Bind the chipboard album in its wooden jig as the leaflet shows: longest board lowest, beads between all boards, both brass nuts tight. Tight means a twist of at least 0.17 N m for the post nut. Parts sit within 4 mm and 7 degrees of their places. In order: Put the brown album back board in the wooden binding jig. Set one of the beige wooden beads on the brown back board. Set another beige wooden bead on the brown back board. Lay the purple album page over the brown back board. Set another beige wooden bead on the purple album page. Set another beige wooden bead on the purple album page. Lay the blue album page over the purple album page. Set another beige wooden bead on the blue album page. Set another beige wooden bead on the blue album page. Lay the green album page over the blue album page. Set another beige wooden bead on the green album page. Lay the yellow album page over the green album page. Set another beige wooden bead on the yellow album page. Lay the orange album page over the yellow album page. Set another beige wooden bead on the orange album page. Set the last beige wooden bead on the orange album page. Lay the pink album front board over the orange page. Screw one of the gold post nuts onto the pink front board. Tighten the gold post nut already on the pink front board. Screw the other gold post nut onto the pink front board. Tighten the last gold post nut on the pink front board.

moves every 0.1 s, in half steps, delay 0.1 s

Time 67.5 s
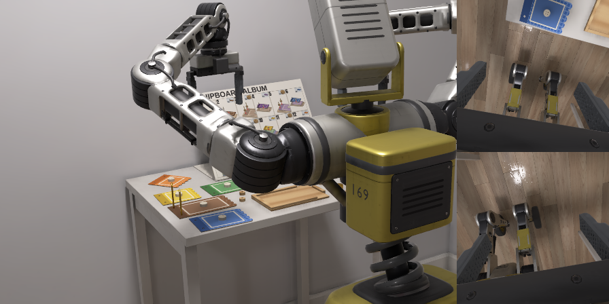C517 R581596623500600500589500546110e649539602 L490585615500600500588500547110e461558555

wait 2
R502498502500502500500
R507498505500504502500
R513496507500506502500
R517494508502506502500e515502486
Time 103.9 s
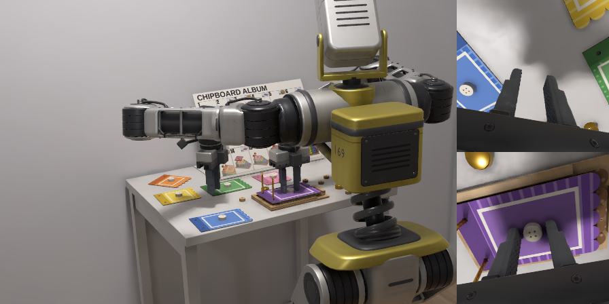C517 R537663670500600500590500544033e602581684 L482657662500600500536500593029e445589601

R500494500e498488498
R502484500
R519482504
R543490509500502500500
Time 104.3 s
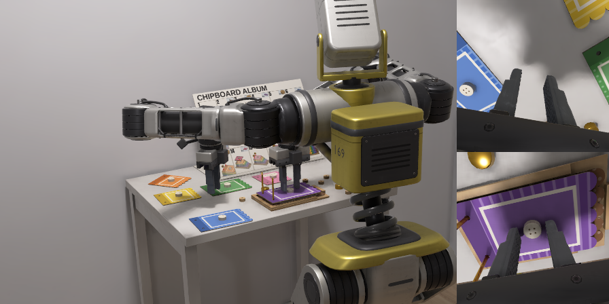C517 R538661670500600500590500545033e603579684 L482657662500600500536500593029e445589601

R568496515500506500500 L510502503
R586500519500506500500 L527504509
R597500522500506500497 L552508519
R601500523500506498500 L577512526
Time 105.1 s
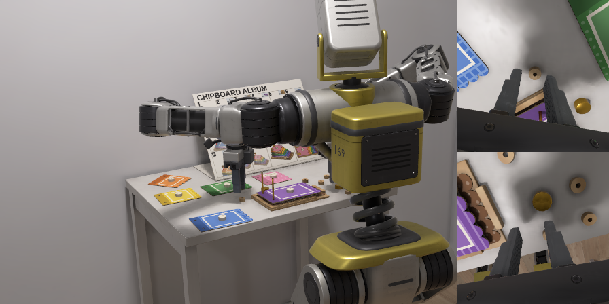C517 R576660679499600500593500536030e639575683 L501660669500600500536500593029e452591616

R580500516500506498500
R558500512
R533500509500502498500
R514500502
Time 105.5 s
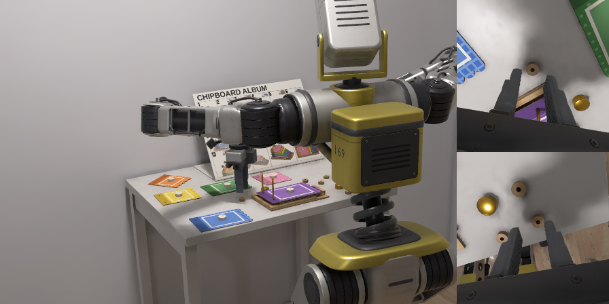C517 R592660682500600500594500533030e657576676 L502660669500600500535500593029e453591618

hold
hold
hold
L498516500e505500506
L498532500
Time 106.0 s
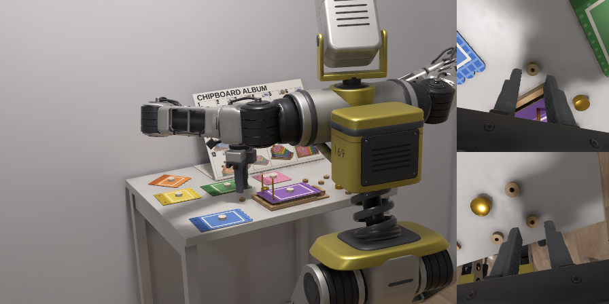C517 R593660682500600500594500533030e658576675 L502660669500600500536500593029e453591618

L500536500
L500530500
L500516500
hold
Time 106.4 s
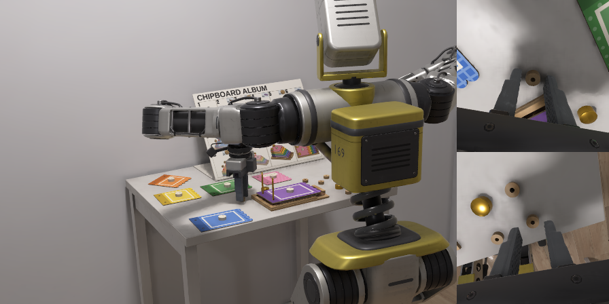C517 R593660682500600500595500533030e658576675 L502667669500600500535500594029e454594618

hold
L500500500500502500480
hold
hold
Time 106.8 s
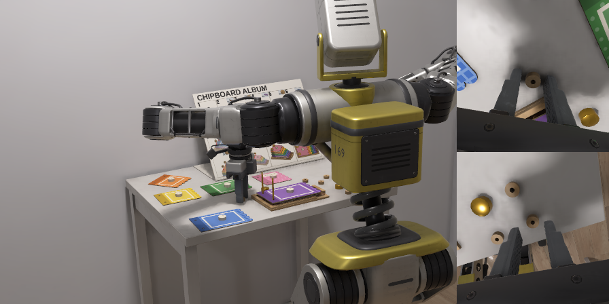C517 R593660682500600500594500533030e658576675 L502668669500600500536500593017e454594618

hold
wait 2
L500480500
L502458500
L504430498500502500500
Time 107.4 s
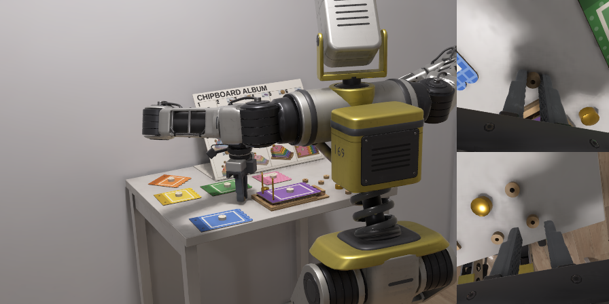C517 R593660682500600500594500533030e658576675 L502666669500600500536500593016e453593618

L509408493498510500500
L530406481498530500500
L553418468500552500500
L572442458500570500500
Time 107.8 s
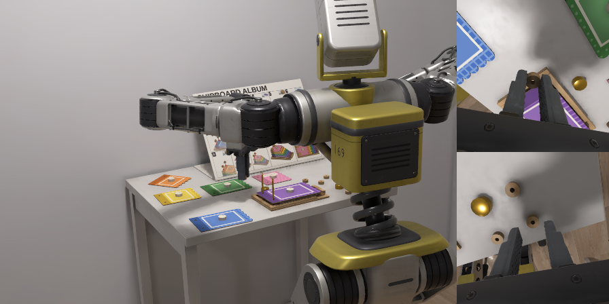C517 R593660682500600500594500533030e658576675 L505648667500600500546500589016e453585618

L580464453500576500500e527474531
L566484461498564500500
L545496473498544500500
L523500488500522498500
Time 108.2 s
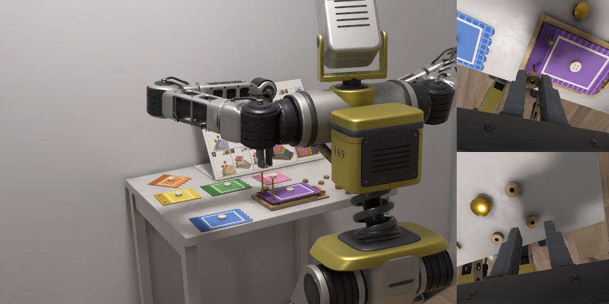C517 R593660682501600500595500533030e658576675 L521639658500600500584500554016e457580623

hold
hold
hold
hold
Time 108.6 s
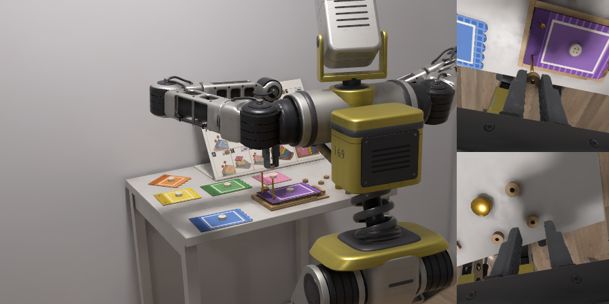C517 R593660682500600500594500533030e658576675 L524639656501600500589500545016e458580624

hold
R500518500 L502516496
R500534500 L503532494
R500536500e497528506 L504532496
R500528500 L502526498
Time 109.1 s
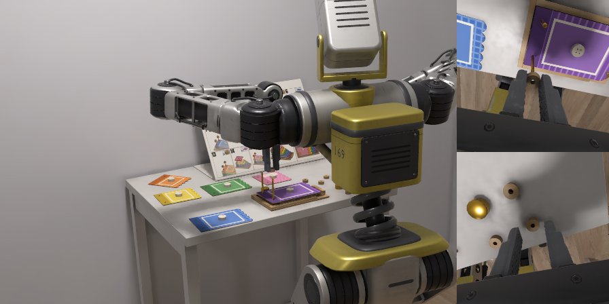C517 R593664682501600500594500533030e658578676 L524642655500600500589500545016e459582625

R500516500 L500524498
R500504500500500502480 L498526500
R500500500 L498538500
R500500500500500500500 L500550500
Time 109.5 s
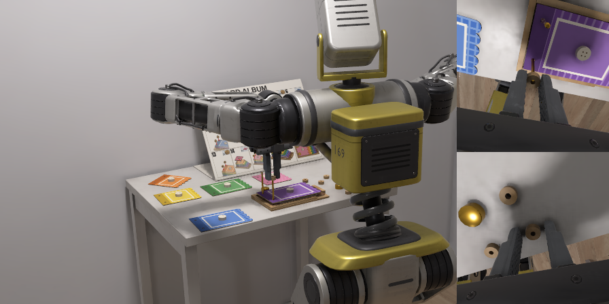C517 R593667682500600500595500533025e658581676 L524648655500600500589500545016e459585625

L500556500
L500554500
L500538500
L500522500
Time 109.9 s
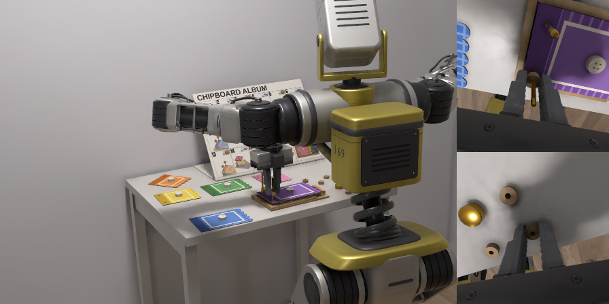C517 R593667682500600500595500533017e658581676 L524660655500600500589500545016e459591626

hold
L500502500
hold
hold
L500500500500500502519
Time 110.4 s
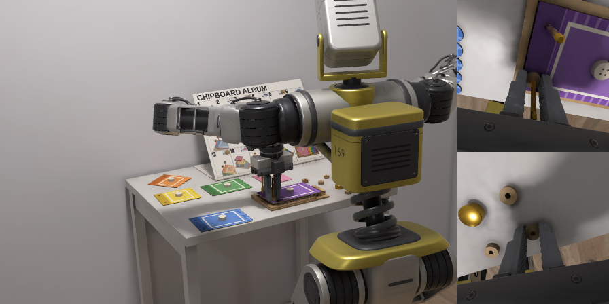C517 R593667682500600500595500533017e658581676 L524663655500600500589500545016e459593626

hold
hold
hold
R498490500 L500490500
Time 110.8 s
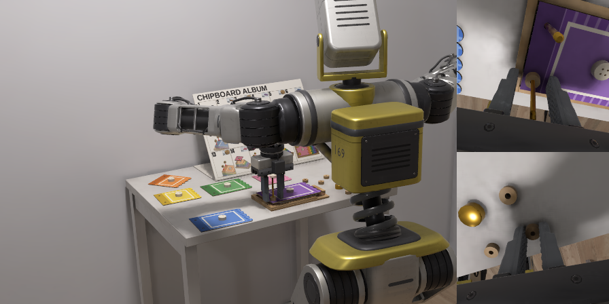C517 R593667682500600500595500533017e658581676 L524663655500600500589500545035e460593626

R496474500 L500472500
R484450498 L500446500
R463428494500498500500 L500420500
R443420490500496500500 L489414493
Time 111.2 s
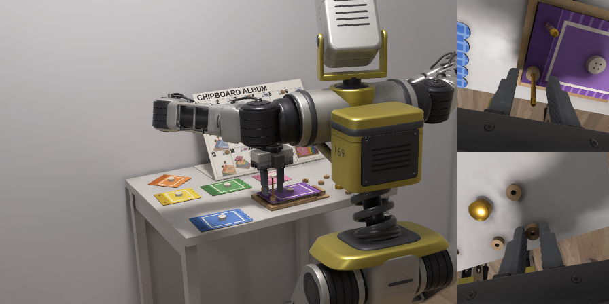C517 R591661682500600500595500533017e658579676 L524656655500600500589500545035e459590626

R430422487 L470430483498502500500
R422430488498496500500e430458522 L444458470
R414440487498494500500e420460521 L423488458500504500500
R406458484500496500500e410472520 L415516453
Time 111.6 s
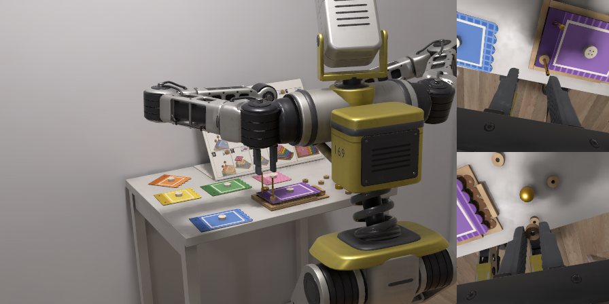C517 R577644680500600500594500535017e646570680 L517641651500600500590500544035e453582618

R400482483500496500500e399488519 L417540453500504500500
R396496483500494500500e395494513 L421556456498504500500
R396500483500494502500 L427566459498504500500
R396500483500494502500 L438562464
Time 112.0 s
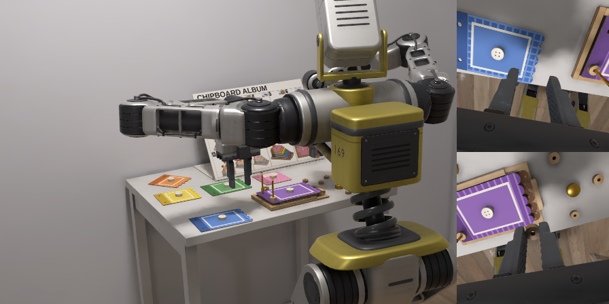C517 R555639676501600499592499539017e624566684 L499649641500600500591500542035e443586596

R396500483500494502500 L453548473
R396500483500494502500 L470530483500502500500
R398500483 L487514493
R414502487502496500500
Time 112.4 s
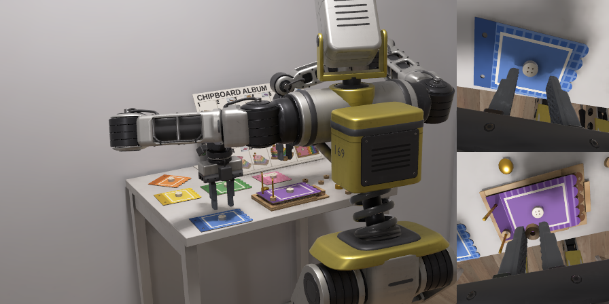C517 R531639672500600499590500543017e601569682 L488660635500600500592500540035e441590583

R439502490
R465500496500498502500 L500498500
R486498499
hold
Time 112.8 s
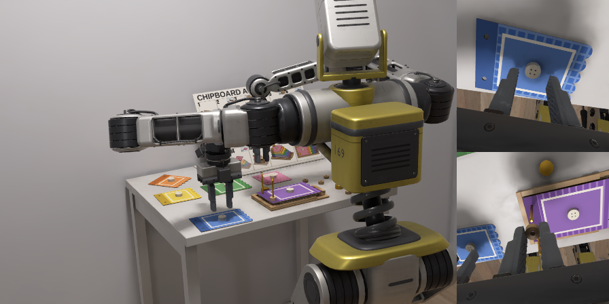C517 R517639669501600500589500545017e587571677 L488660635500600500592500540035e440590582

hold
hold
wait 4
R502516498 L500518500
R504532498 L502534500
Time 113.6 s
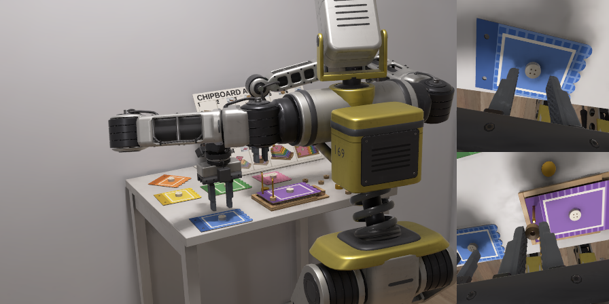C517 R517639669500600500589500545017e587571677 L488660635500600500592500540035e440590582

R502532498 L500534500
R500524498e498504500 L500528500e499502508
R502524498
R500526500 L500504500502498500464
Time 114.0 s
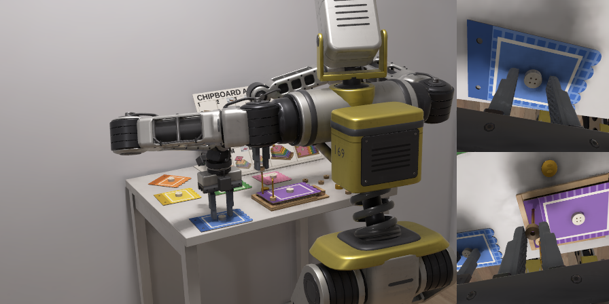C517 R517645669500600500589500545017e587574678 L488667634500600499592500540035e441592584

R500538500
R500552500 L500500500500500500500
R500556500
R500554500
